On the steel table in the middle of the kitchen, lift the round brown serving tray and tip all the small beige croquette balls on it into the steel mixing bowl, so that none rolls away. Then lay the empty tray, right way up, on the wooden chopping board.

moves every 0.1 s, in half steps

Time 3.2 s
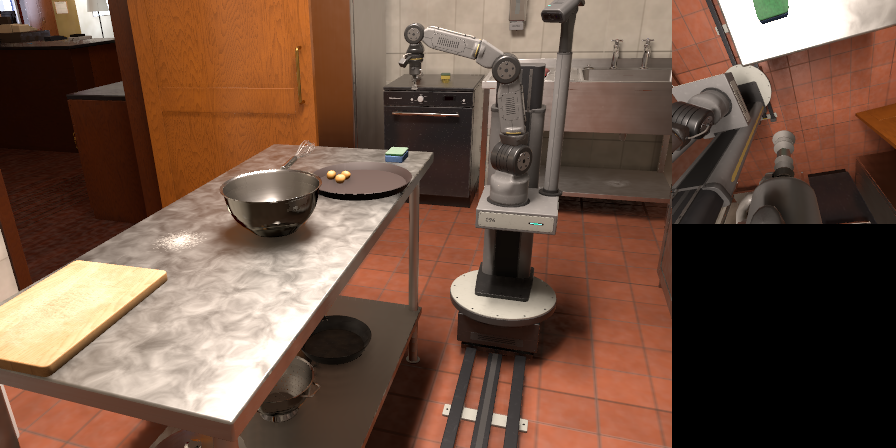C523 R568592796500600500406500534040e647574778

hold
B501500499
B503500496
B507500492
B510500488
B514500484
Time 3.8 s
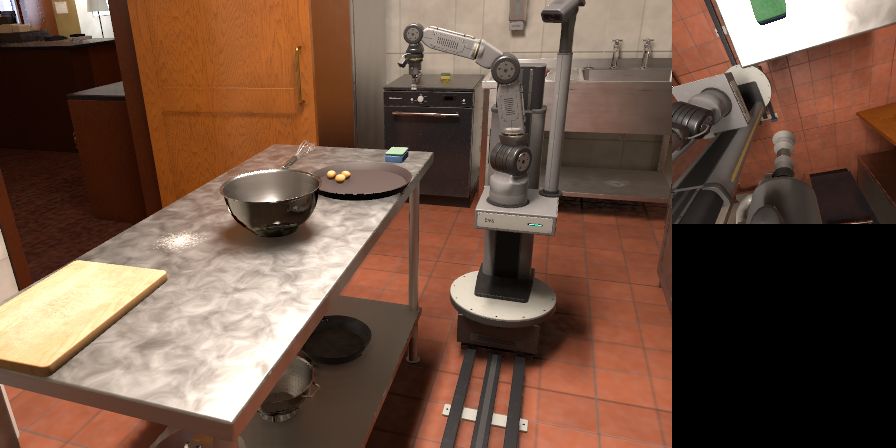C523 R567592796500600500407500536040e646574775

B517500481
B521501477
B524502473
B528502470
B531503466
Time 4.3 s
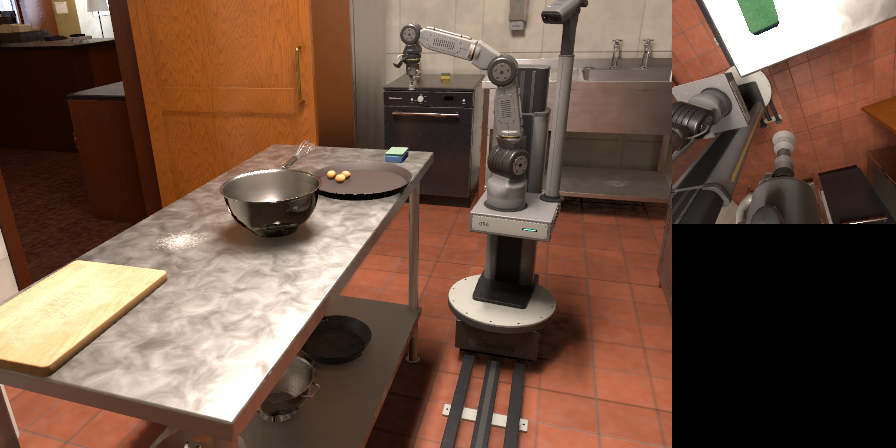C523 R565592793500600500410500543040e641574765

B535504463
B539505460
B542507457
B545510454
B549512451
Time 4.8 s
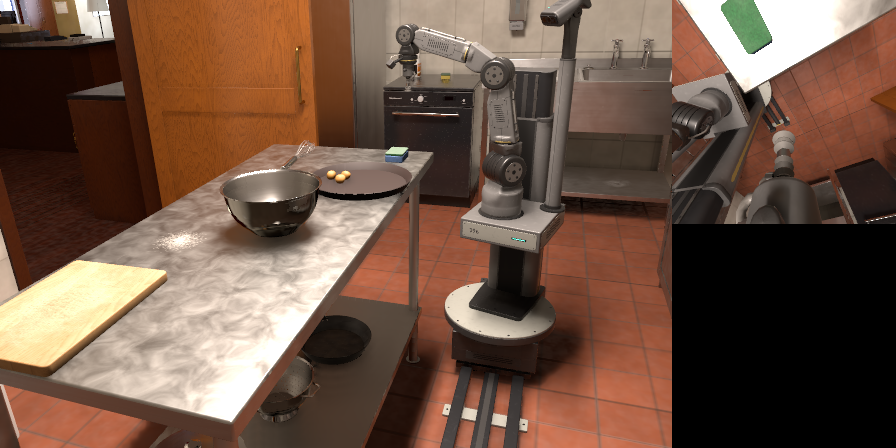C523 R560592787500600500418500558040e632574747

B552514449
B555518447
B557521445
B559525442
B559528441
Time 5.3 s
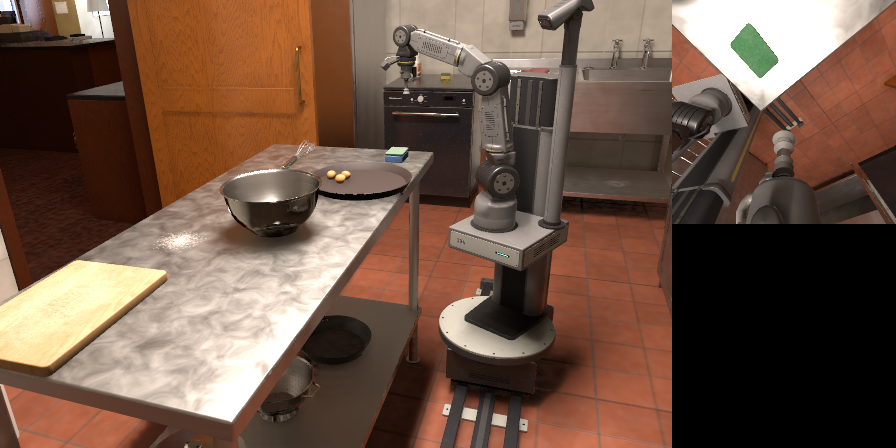C523 R558592774500600500432500573040e620574721

B561531440
B561536439
B560540437
B559542437
B558546437
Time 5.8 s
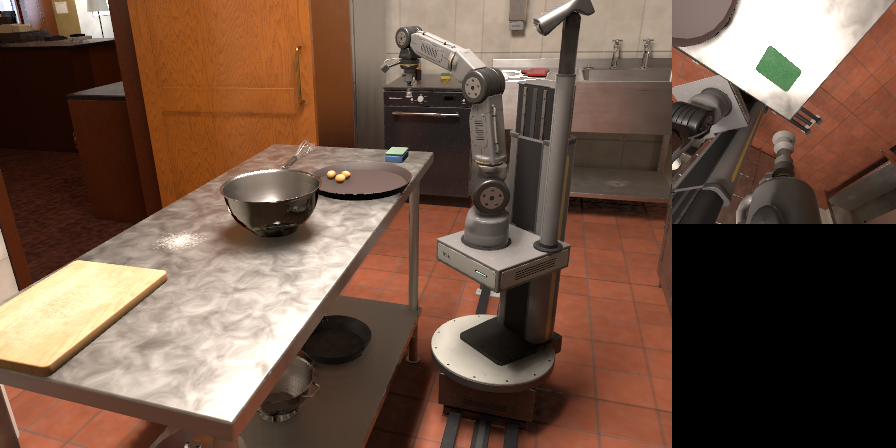C523 R559592755500600500451500587040e606574689

B556550437
B554552436
B551553436
B546555438
B542556439
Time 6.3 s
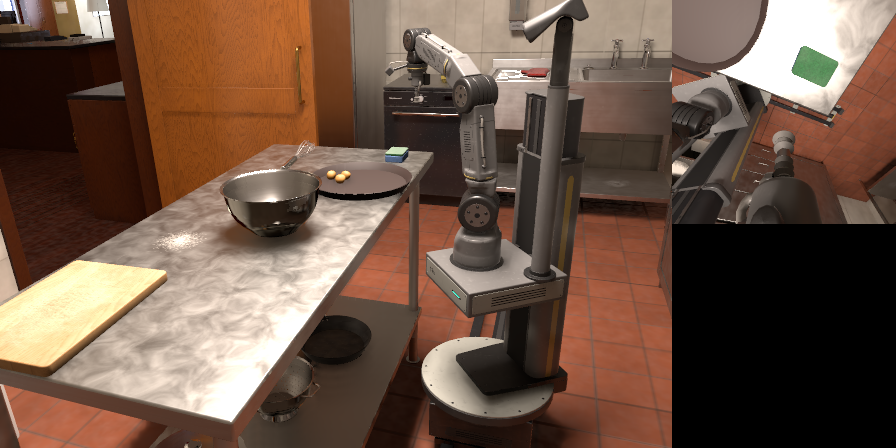C523 R563592730500600500474500597040e593574655

B539556439
B536557440
B532556442
B527555444
B523553446
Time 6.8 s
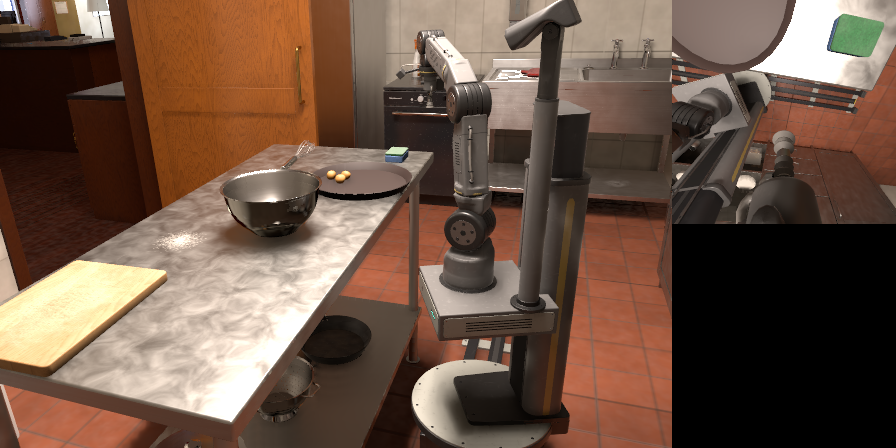C523 R571592705500600500496500600040e583574625

B520550448
B517548450
B514545453
B511542456
B509539458
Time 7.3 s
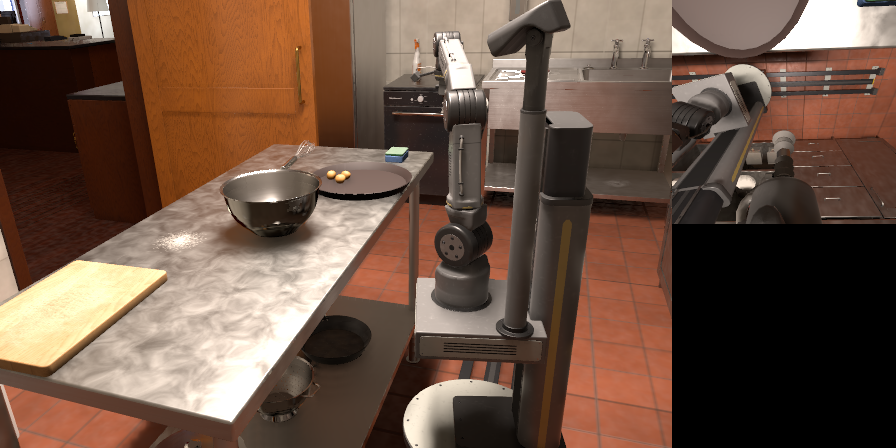C523 R579592683500600500515500599040e576574602

B507536461
B505532465
B504528468
B503525471
B502522475
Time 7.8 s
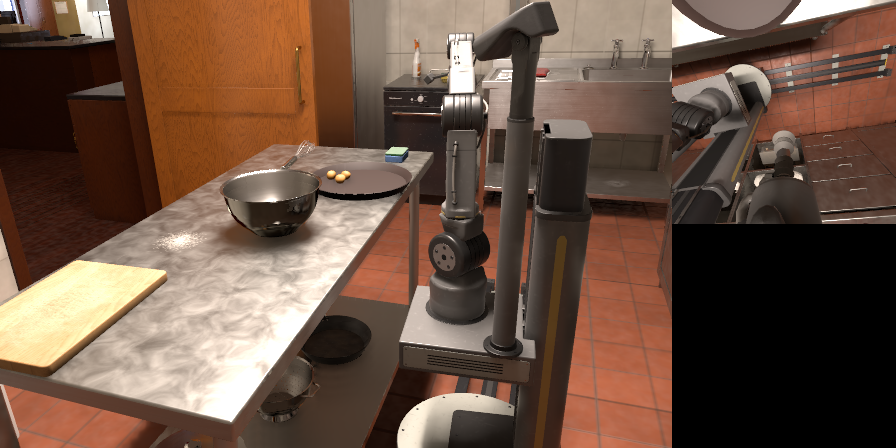C523 R586592668500600500528500596040e572574588

B501518479
B500515483
B500511486
B500508490
B500505494
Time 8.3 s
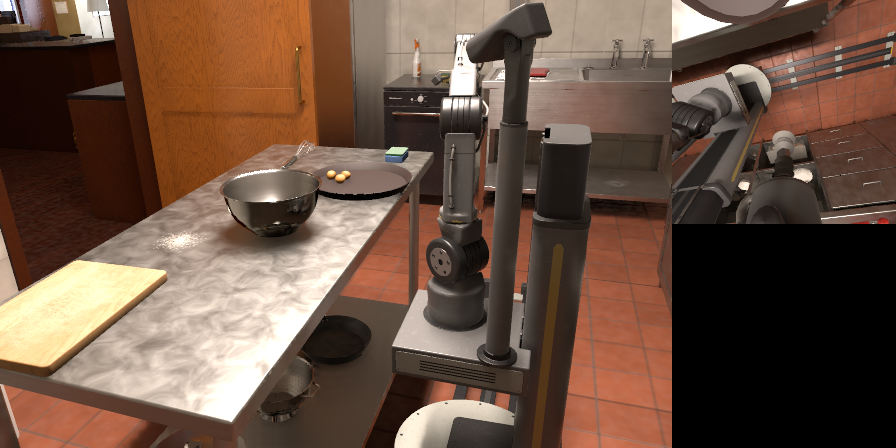C523 R589592660500600500534500594040e570574581

hold
hold
hold
hold
R489504505500496500500
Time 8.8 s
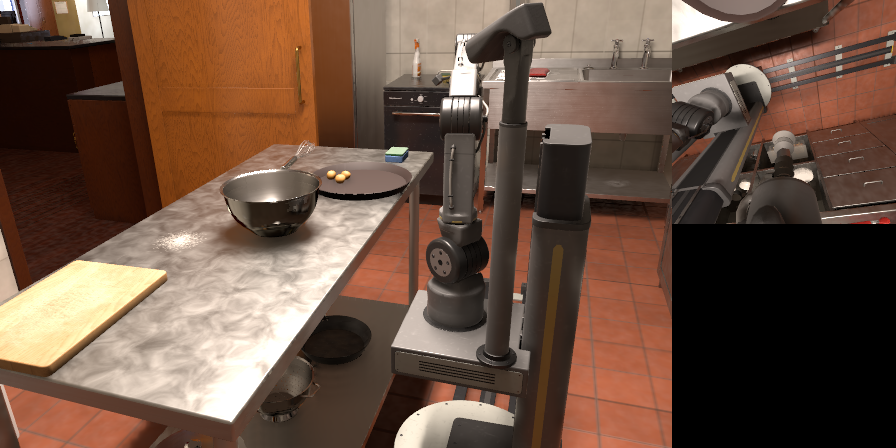C523 R589592660500600500534500594040e570574581

R475508509500492500500
R450514514500488500500
R433520520500482500500
R415524526500474500500
R407526529501470502500
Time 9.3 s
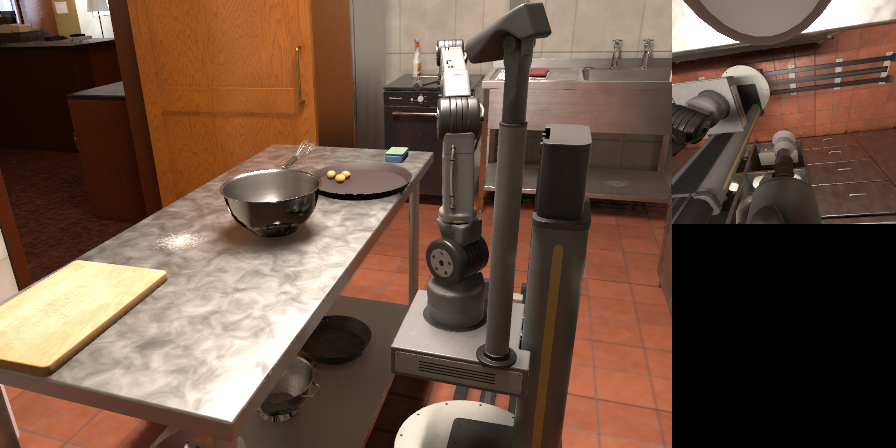C523 R574597665500600500520500598040e568575582

R404528531501468502500
R404528531500464500500
R404528531500462500500
R404528531501460502500
R406528530501460502500
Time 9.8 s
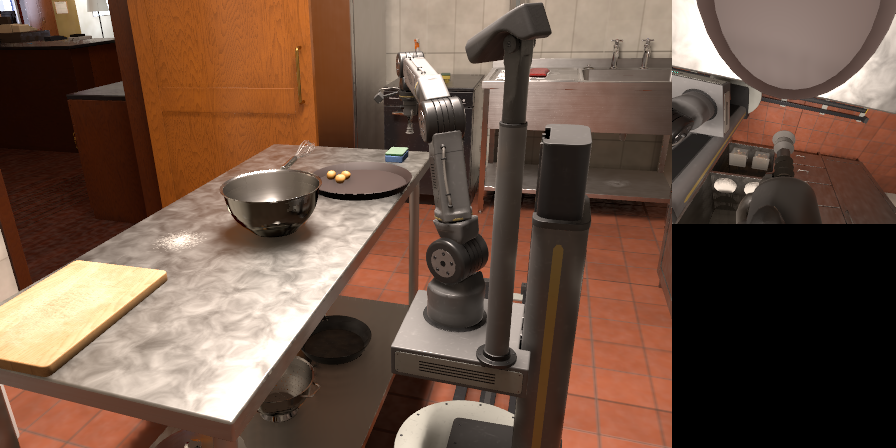C523 R548604673500600500485500599040e559576589

R405528528500460500500
R406530530500462500500
R406534530501462502500
R409540528501466502500
R415548526500470500500
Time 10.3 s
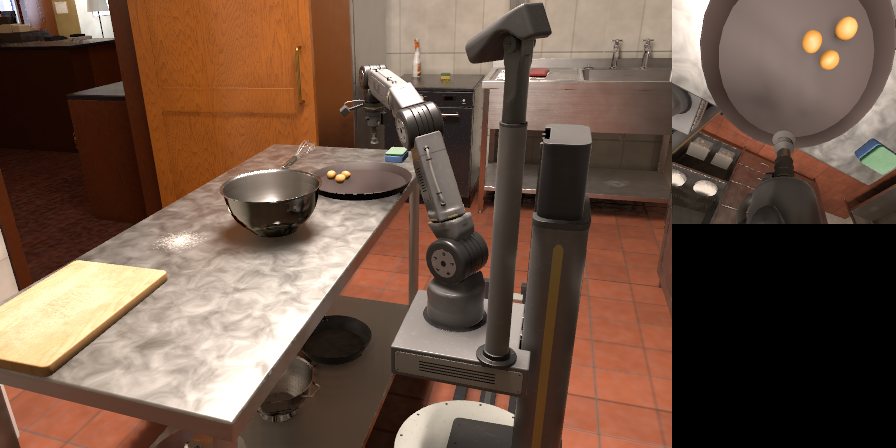C523 R522613681500600500451500587040e547582599

R432558523500474500500
R451564516501478502500
R474550507501484502500
R490532504502490499500
R498516501
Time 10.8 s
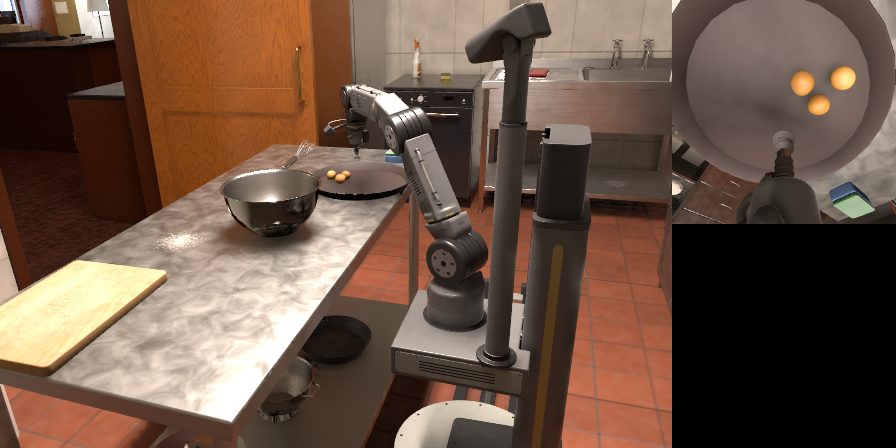C523 R510627685500600500436500577040e541586603

hold
hold
hold
R500514500
R500532500501500502460
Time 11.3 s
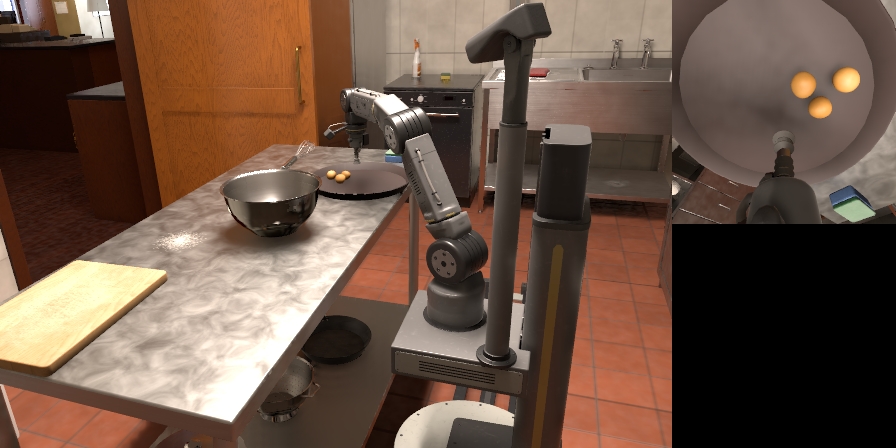C523 R510630685500600500436500577040e541585603

R500546500
R499554498
R499554498
R500546500
R501534502
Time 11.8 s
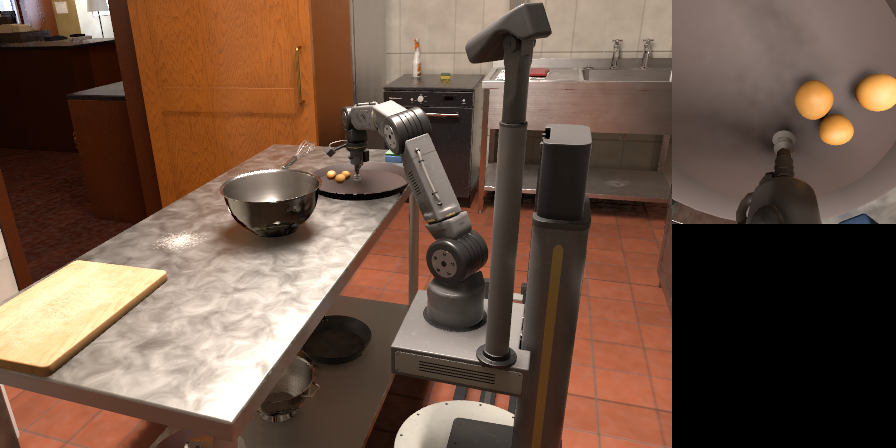C523 R510643685500600500436500576000e541585603

R500524500
R500516500e490504499
R500512500
hold
R500512500497500499500
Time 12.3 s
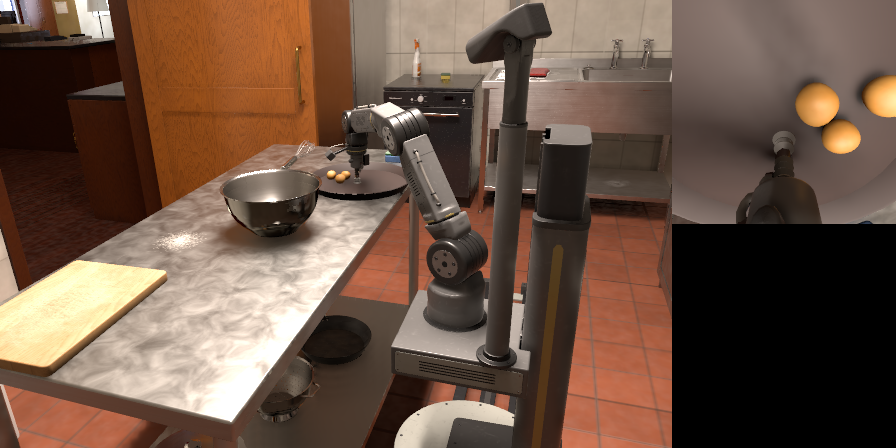C523 R510645685500600501436499577000e539586603

hold
hold
hold
R500504500e500494500
R500494500e500484500
R500480500500500500500e500472500
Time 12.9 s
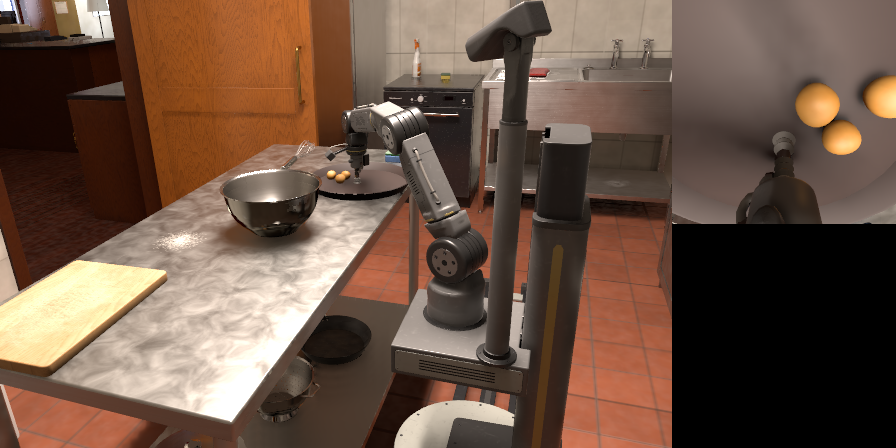C523 R510645685500600500436500577000e539585603

R500462500e500462500
R500450500e502456499
R500440500e502456499
R500442500e502458499
R499452498e502458499
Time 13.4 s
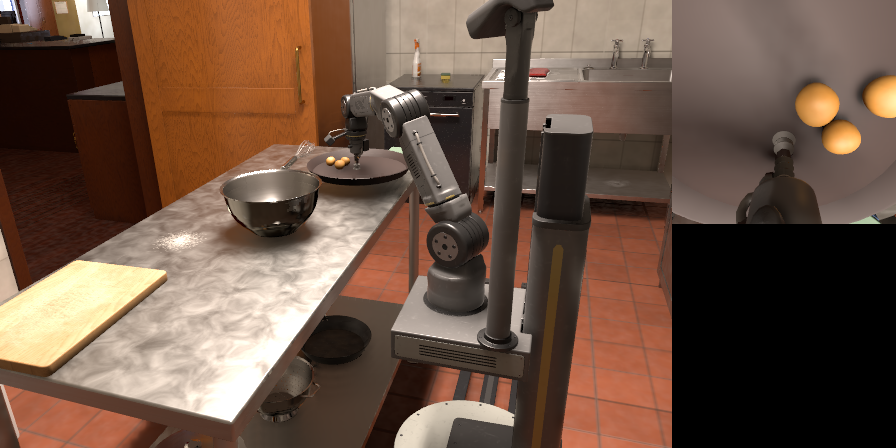C523 R510632685500600500436500577000e540574603

R500458500e500458500
R502456499e500458500
R500458500e500458500
R500458500e500458500
R500456500e500458500
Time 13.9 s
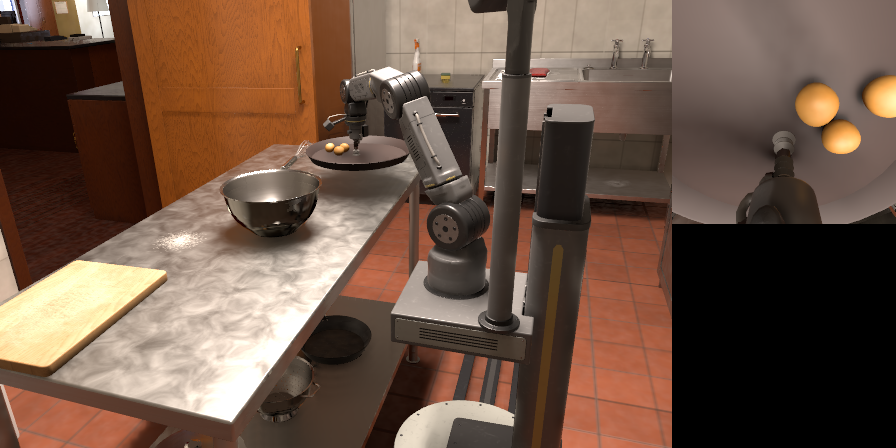C523 R510621685500600500436500577000e539562603

R502454499e500458500
R500456500e500458500
R500454500e500458500
R500456500e500458500
R499456498e502458499
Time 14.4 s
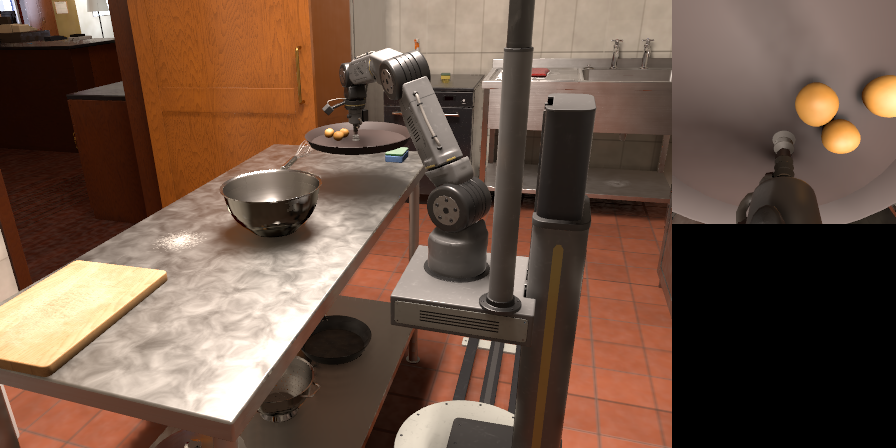C523 R510609685500600500436500577000e539550603

R499458498e500458500
R502456499e500458500
R502456499e500458500
R500462500e500460500
R500472500e498462501
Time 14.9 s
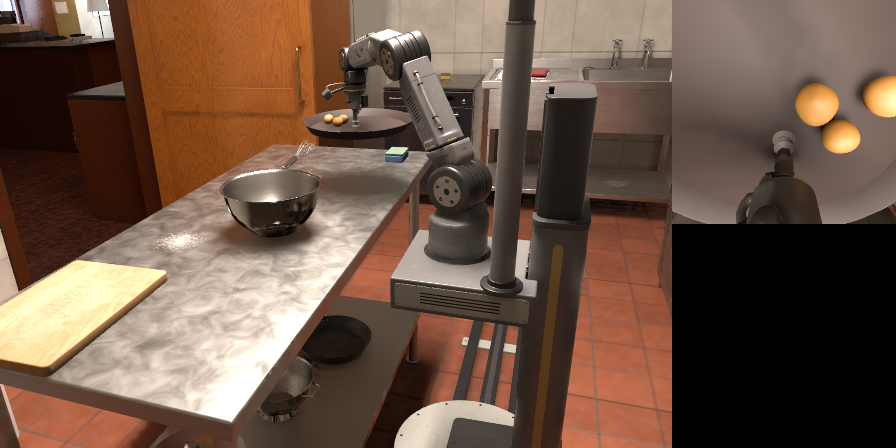C523 R510599685500600500436500577000e539539603

R500482500e498476501
hold
hold
hold
hold
hold
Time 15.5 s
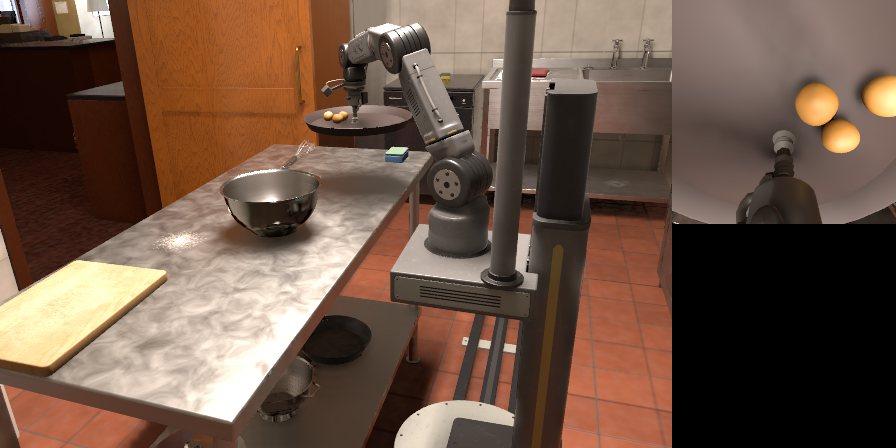C523 R510597685500600500436500577000e539536603

R496498493
R490500487
R483502480
R478502476
R476502473500506500500
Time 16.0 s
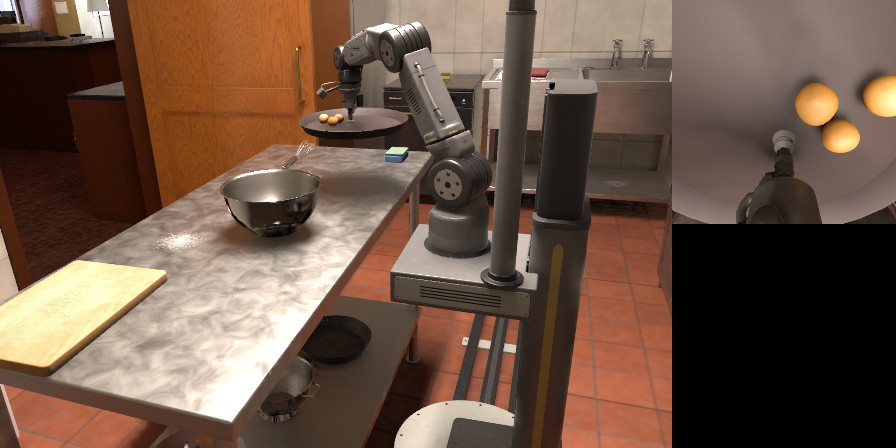C523 R506598680500600500436500577000e539535601

R478504471500514500500
R478504471500522500500
R478504471500532500500
R476502473500542500500
R476504473498548501500
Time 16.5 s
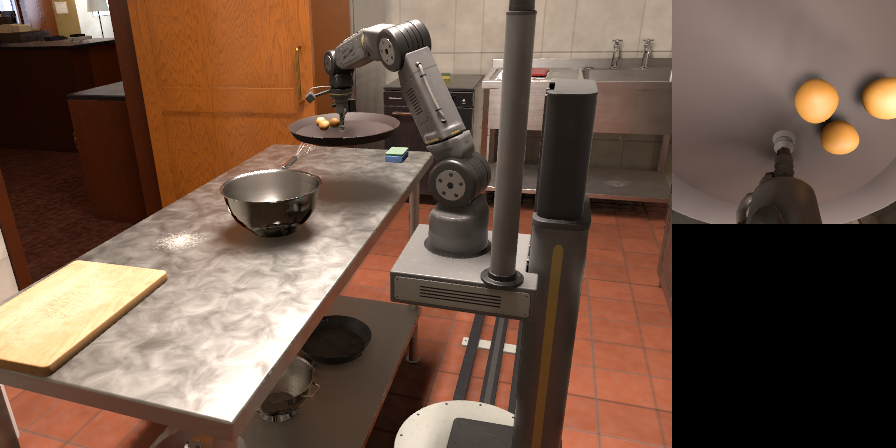C523 R499600672500600500462500593000e538534596

R476504473498552501500
R476504473500556500500
R475504471500558500500
R476504473500558500500
R478504471500556500500
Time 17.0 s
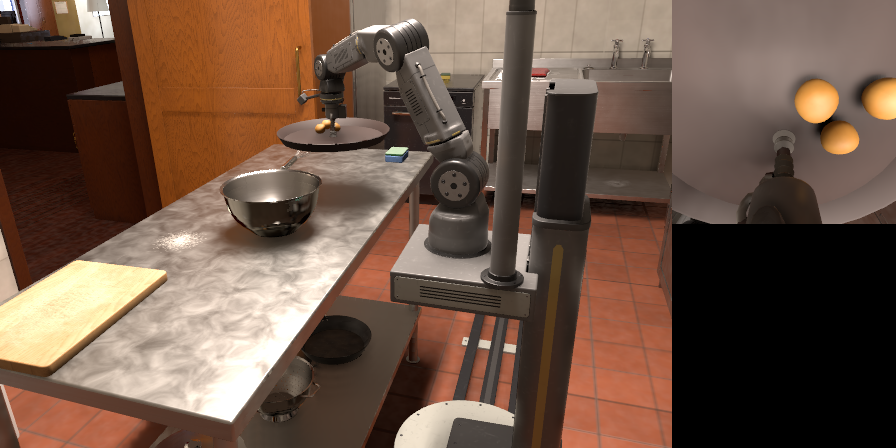C523 R493602665500600500516500599000e536533591

R478504471500552500500
R476504473498546501500
R477504474498536501500
R482502478500526500500
R488500484500516500500
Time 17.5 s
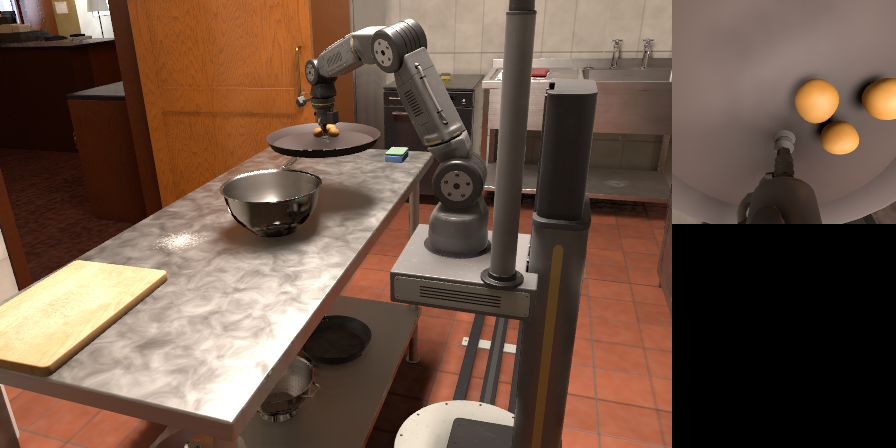C523 R487604658500600500548500588000e535533588

R493498493500508500500
hold
hold
hold
B500502500
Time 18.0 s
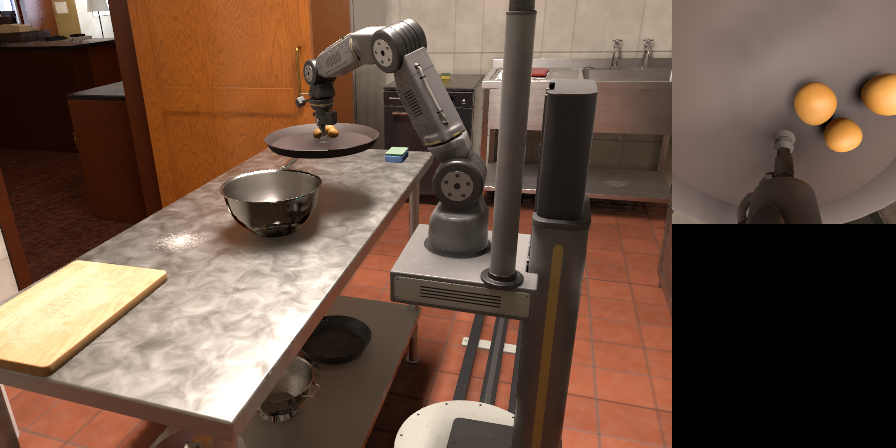C523 R486604657500600500551500586000e534533587

B500508500
B500517500
B500527500
B500535500
B499543501
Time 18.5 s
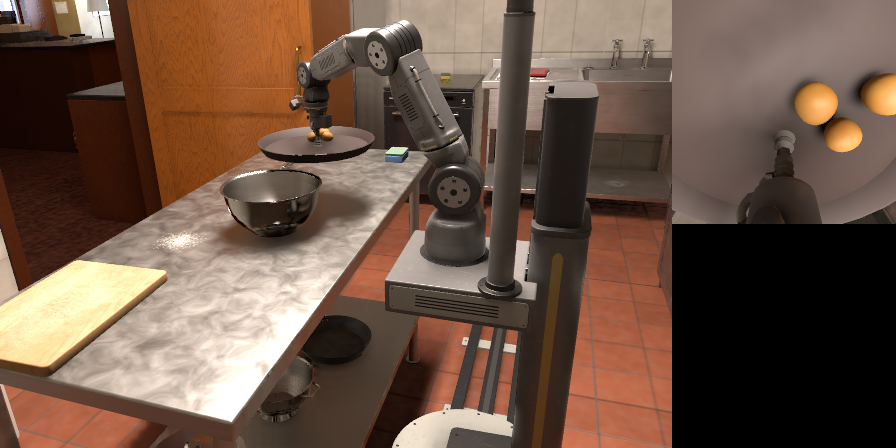C523 R482604645500600500551500586000e531533577

B499550501
R501496497 B500556500
B500560500
B500564500
B499567501
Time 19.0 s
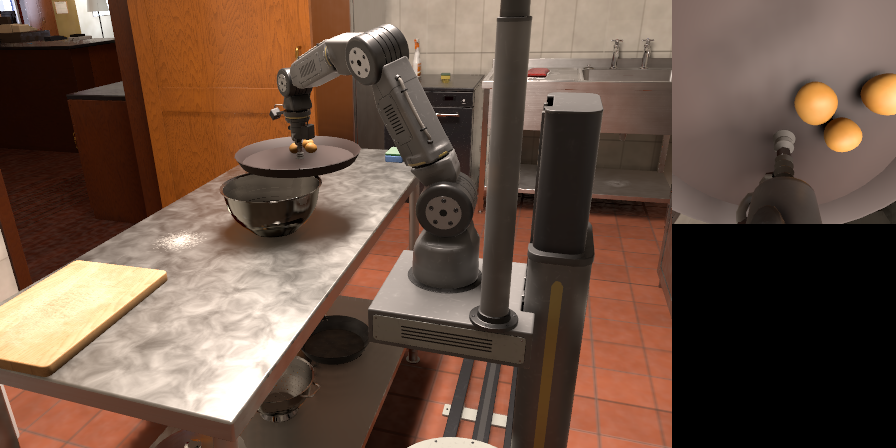C523 R471604614500600500551500586000e520533547

B499568501
B500568500
B500567500
B500565500
B500562501
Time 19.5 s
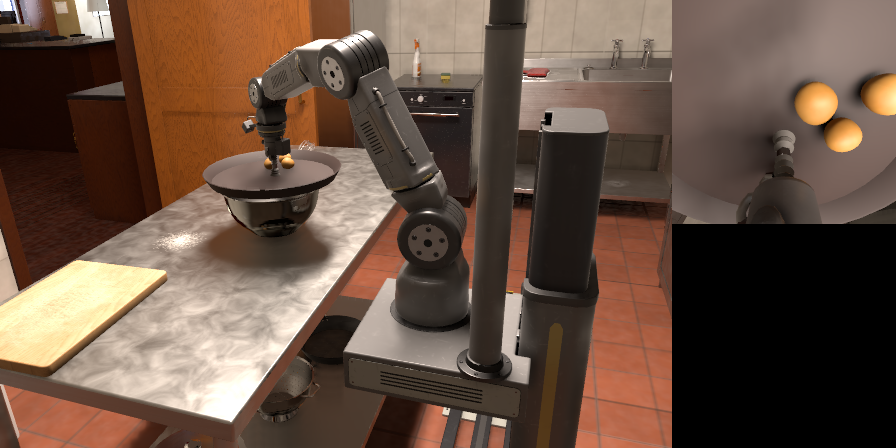C523 R460604582500600500551500586000e508533512

B499558501
B499552500
B500545500
B500537500
B500529500
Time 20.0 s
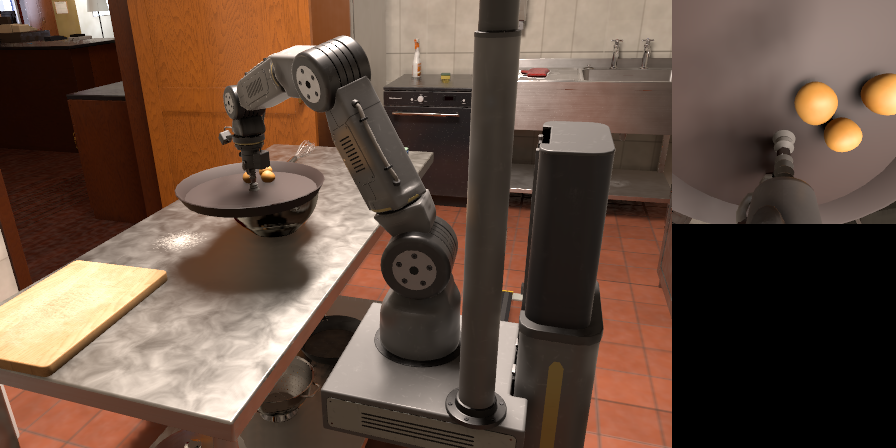C523 R450604554500600500551500586000e499533486

B500521500
B500512500
hold
hold
hold
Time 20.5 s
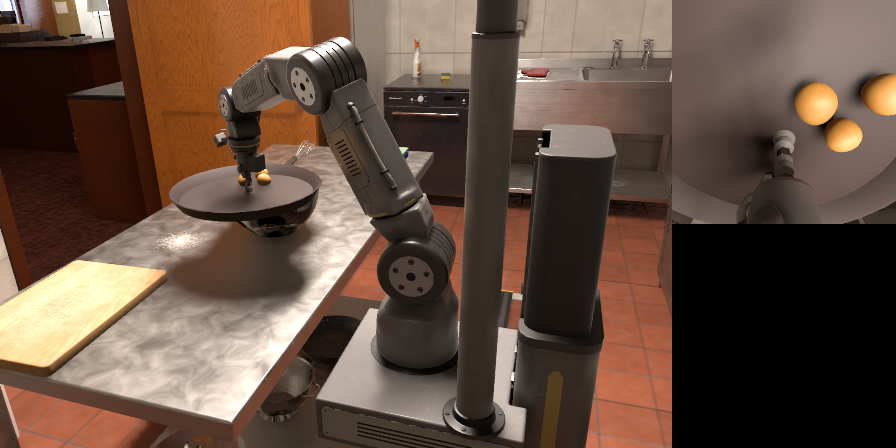C523 R449604551500600500551500586000e497533481

hold
hold
hold
R502492499496500500500
R501488497489500502500
R501484497483502503500
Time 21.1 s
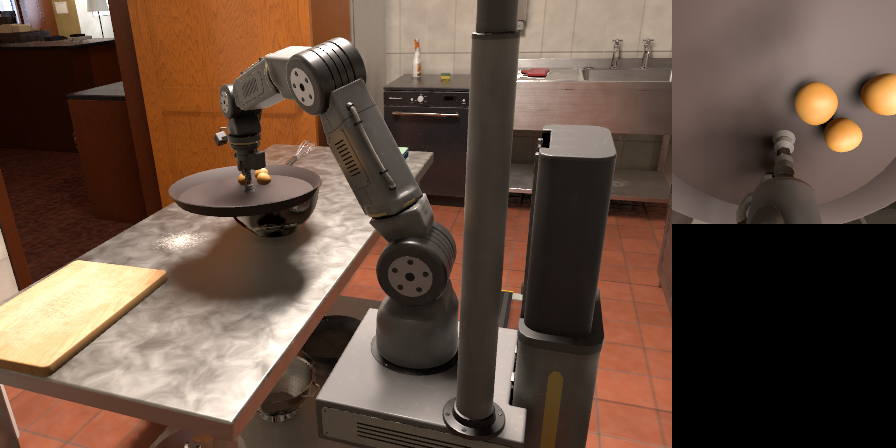C523 R449602550499600495551505586000e497533482

R500482500479502504500
R498480501479502504500
R496480500482504504500
R492482502482506504500
R489484505483508503500
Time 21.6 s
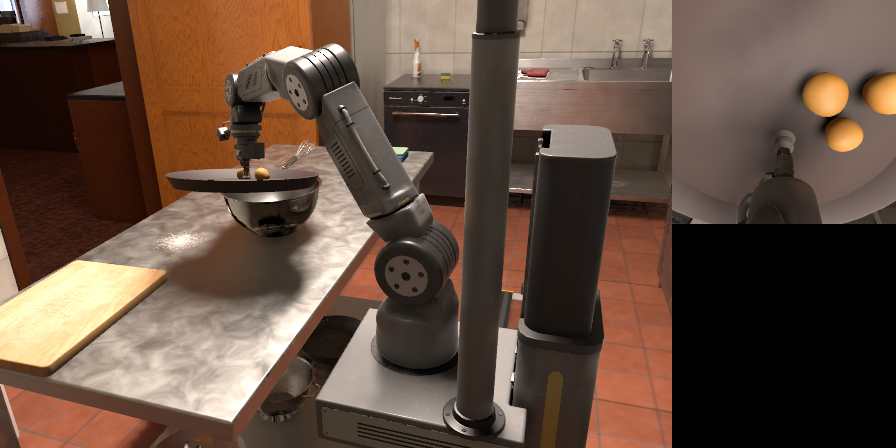C523 R447598551495597476554523581000e494536488

R484486508483510503500
R482484509484512505500
R479484511484514505500
R475484513484518505500
R469482519481524507500
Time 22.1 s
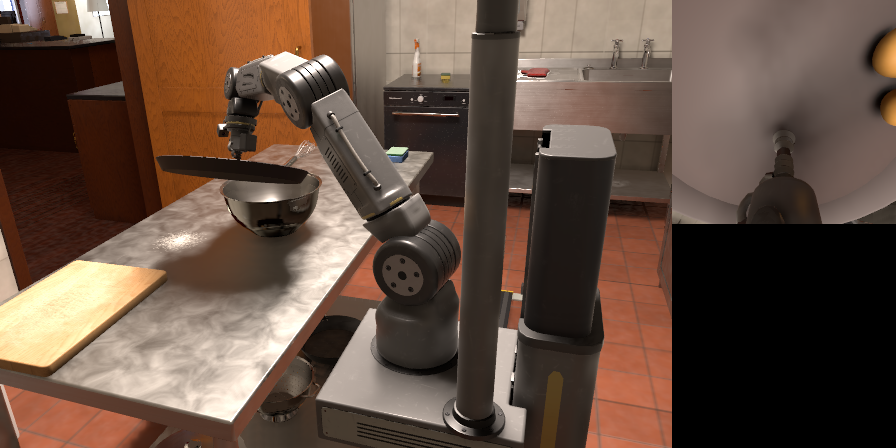C523 R441594554487592462564537567000e490541495

R466480525480528510500
R462480533479532511500
R460478539476536515500
R462480545477540516500
R467480549480540517500
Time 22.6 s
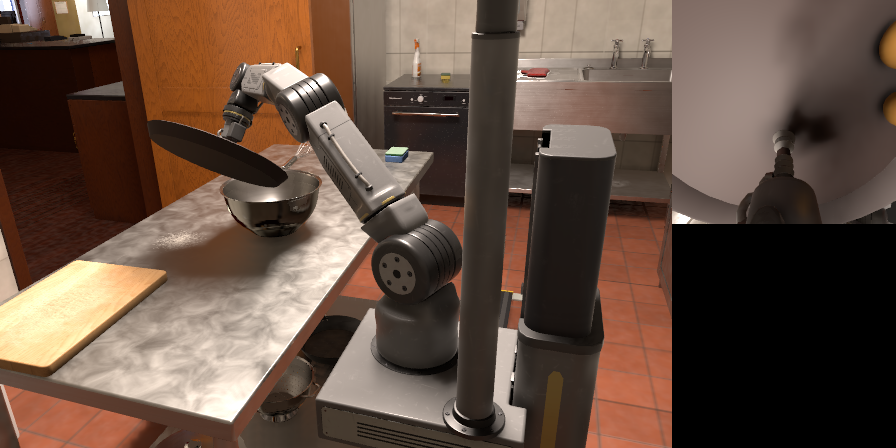C523 R432589563465581452575555537000e488550508

R472480550481540519500
R480480552482540520500
R489478554484538524500
R495480553485538526500
R503480550485536526500
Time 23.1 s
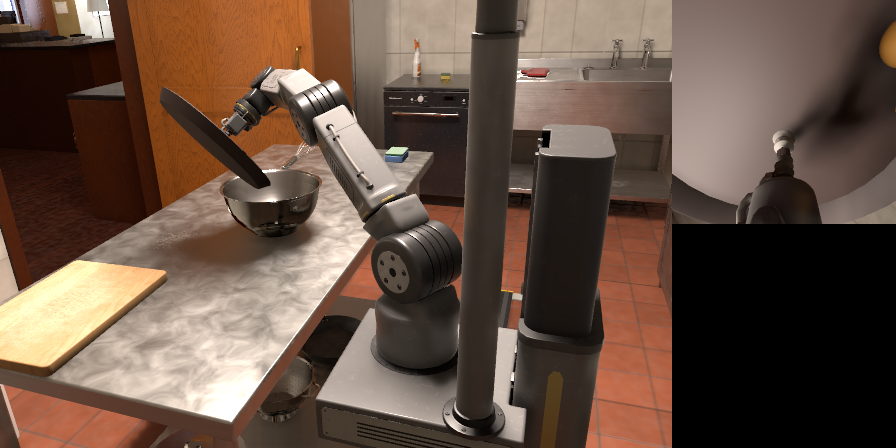C523 R426584578431560460567574496000e492555516

R511480545486530527500
R518480536489522528500
R521480527490516525500
R523480519491510524500
R525484513492506521500
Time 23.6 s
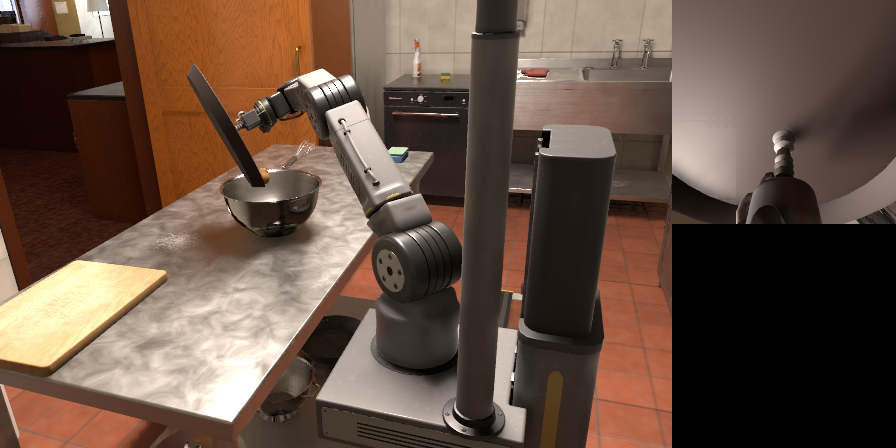C523 R431579586413537467545586477000e499553519

R525486510494502520500
R524486509493500519500e510504508
R523488507493498516500
R519490507495500515500
R515494505496500512500
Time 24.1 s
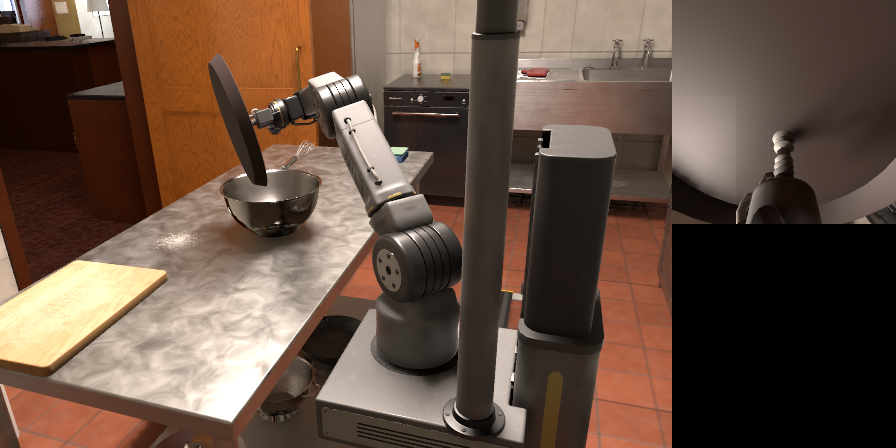C523 R437576588408520466531591472000e502553521

R511496503496500509500
hold
hold
hold
hold
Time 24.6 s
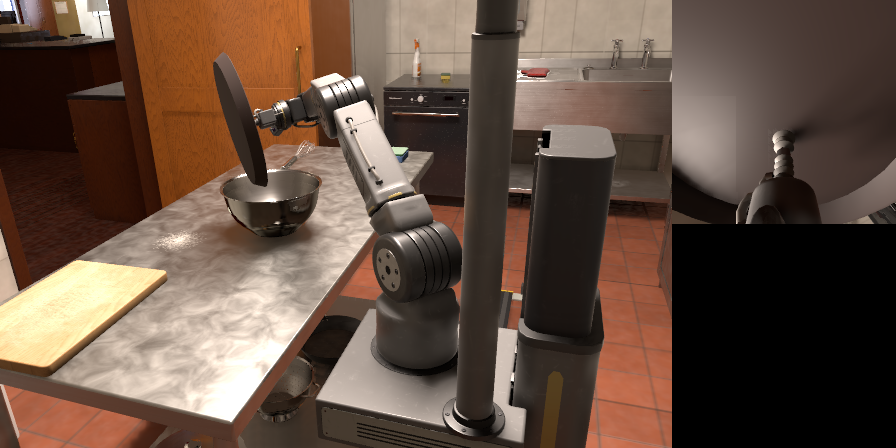C523 R438576589408517466528592471000e503553522

R496496493502500496500
R491494485502500492500
R482492471504500488500
R475492459507500481500
R464492442509500476500
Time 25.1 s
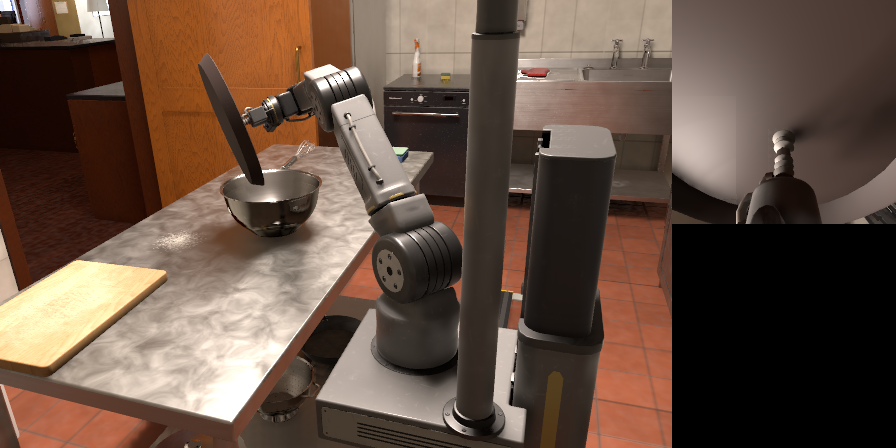C523 R433575581410530467539589475000e502549516

R455494431509500473500
R449498421513498471500
R447506418513498468500
R446514416514500466500
R446522416513500464500
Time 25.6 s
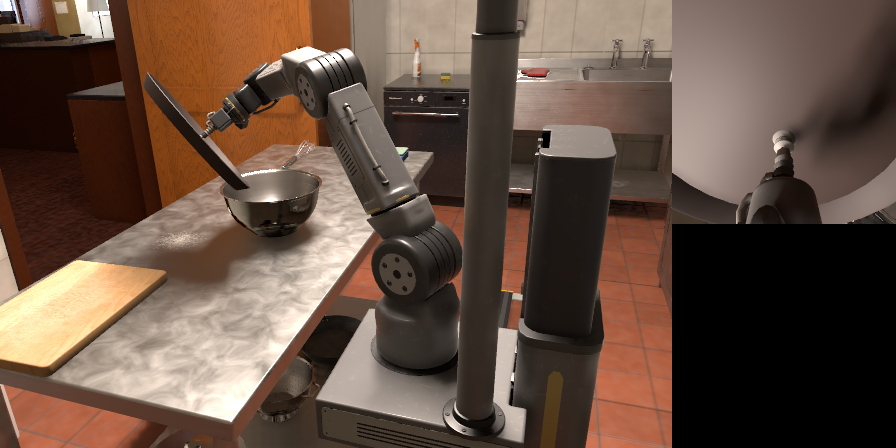C523 R419577559424559472564575484000e498539498

R448526415513500464500
R445528414515500463500
R445530414514498461500e467498450
R446532416514498461500e459506452
R446536416515500463500
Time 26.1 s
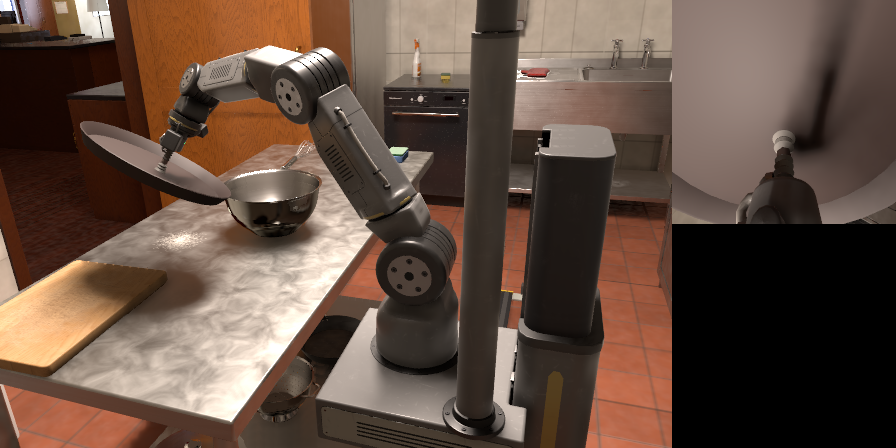C523 R405586538448583480585552492000e490537484

R446536416514500466500
R445542414512500467500
R445550414512500467500
R445560414512498469500
R446570416509498473500
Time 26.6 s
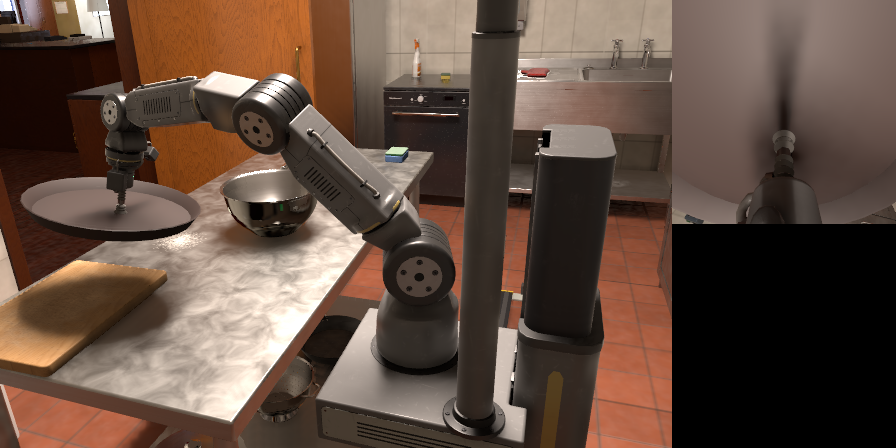C523 R389601512480598493598519497000e476545473

R448574419509498476500
R452572426508498479500
R459566438507500484500
R469556453504500488500
R480540468504500491500
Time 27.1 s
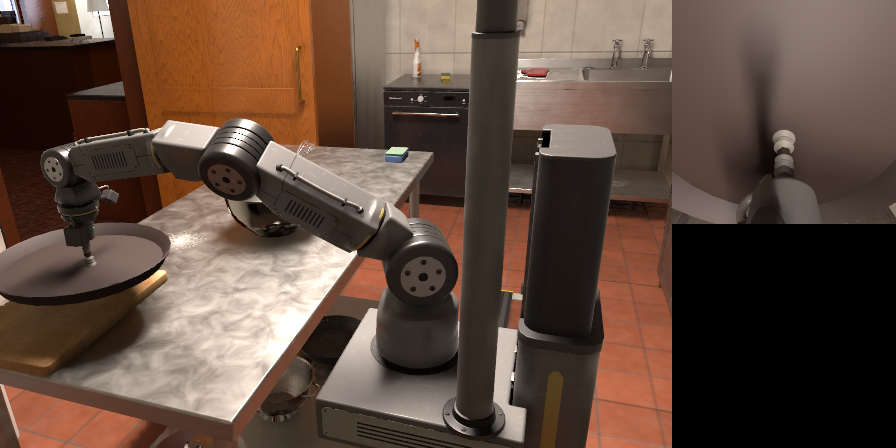C523 R378619495498600499600502498000e461561466

R488524481501500494500
R495510491501500497500
hold
hold
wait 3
R501496502
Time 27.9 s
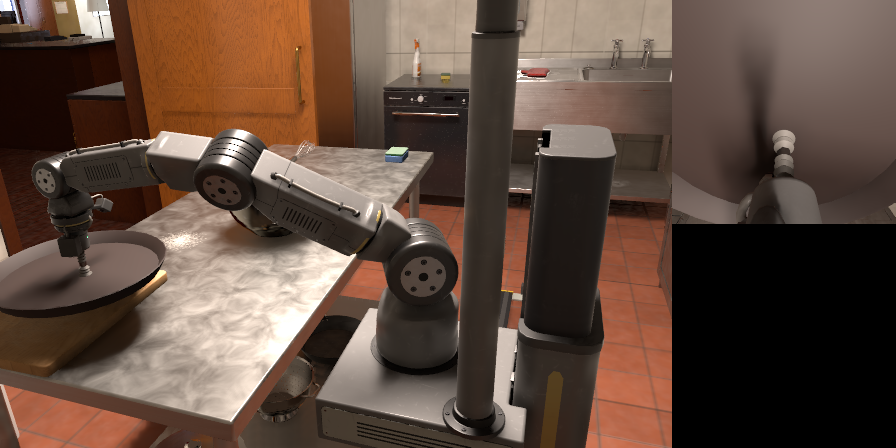C523 R376622494500600500600500498000e459565466

hold
hold
hold
R492500502
R482504504
R468522506
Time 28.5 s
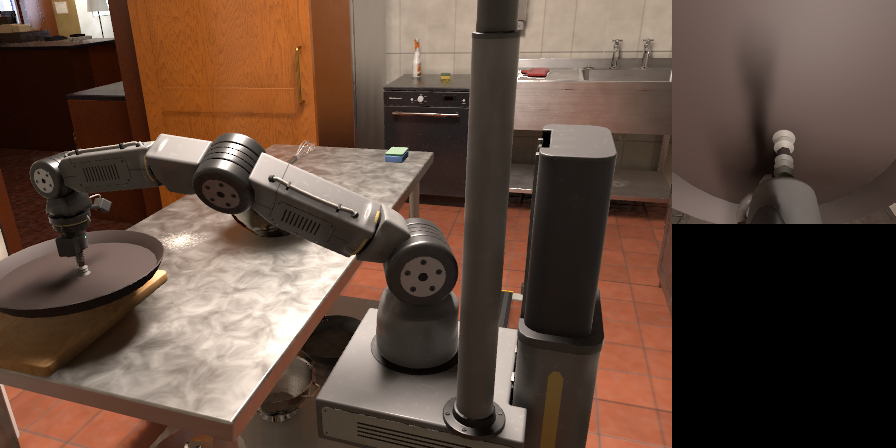C523 R375622494500600500600500498000e458568467

R461540505
R468554506
R477558505
R488546503
R494534501
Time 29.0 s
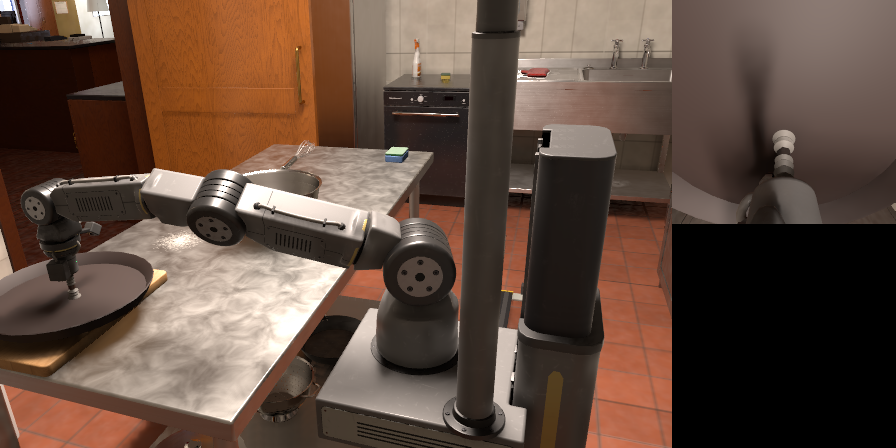C523 R367636496500600500600500498000e452584473

R500520500
R500514500
R500508500
hold
R500506500
hold
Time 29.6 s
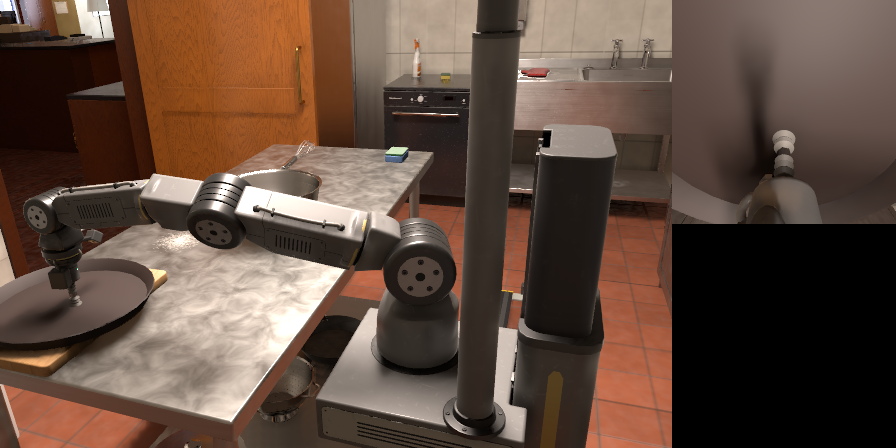C523 R367639496500600500600500498000e451585473

hold
R500506500499500498530
R500504500
R500498500
R502488499
R502468499
